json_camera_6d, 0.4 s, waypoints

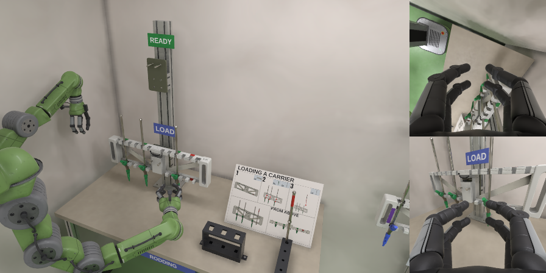R -166 244 1330, -14 -46 88, 99 -5 14, 29, tips 18 -23 146, 18 22 146, -18 23 146, -18 -23 147. L -622 -36 1454, -2 89 46, 5 -45 89, 27, tips 19 21 147, 18 -21 147, -18 -21 147, -18 21 147. Base. Camera 1056, 2 -89 -46
{"right": {"position": [-0.166, 0.244, 1.330], "rotation": [0.015, -0.888, -0.459, 0.989, -0.053, 0.136], "gripper": 0.029, "thumb": [0.018, -0.023, 0.146], "index": [0.018, 0.022, 0.146], "middle": [-0.018, 0.023, 0.146], "ring": [-0.018, -0.023, 0.147]}, "left": {"position": [-0.622, -0.036, 1.454], "rotation": [-0.998, -0.039, 0.041, 0.054, -0.455, 0.889], "gripper": 0.027, "thumb": [0.019, 0.021, 0.147], "index": [0.018, -0.021, 0.147], "middle": [-0.018, -0.021, 0.147], "ring": [-0.018, 0.021, 0.147]}, "base": [0.000, 0.000, 0.000]}

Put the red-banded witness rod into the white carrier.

{"right": {"position": [-0.165, 0.245, 1.330], "rotation": [0.017, -0.888, -0.460, 0.989, -0.052, 0.137], "gripper": 0.029, "thumb": [0.018, -0.022, 0.146], "index": [0.018, 0.022, 0.146], "middle": [-0.018, 0.023, 0.146], "ring": [-0.018, -0.022, 0.147]}, "left": {"position": [-0.622, -0.035, 1.454], "rotation": [-0.998, -0.040, 0.040, 0.054, -0.455, 0.889], "gripper": 0.027, "thumb": [0.019, 0.021, 0.147], "index": [0.018, -0.022, 0.147], "middle": [-0.018, -0.021, 0.147], "ring": [-0.018, 0.021, 0.147]}, "base": [-0.002, -0.073, 0.002]}
